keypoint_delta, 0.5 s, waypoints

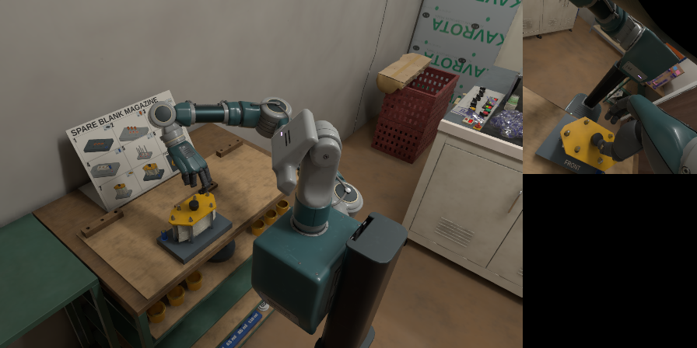R -151 721 867, 1 100 1, 76 0 -65, 38, tips 15 20 125, 24 73 125, 6 73 126, -10 41 64, -21 39 57. Base. Camera 936, 3 61 79, 100 -5 0

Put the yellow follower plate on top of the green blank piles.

R554446540505500511489501485t500500500i500500500m500499500r500500501l500501502 B500500500
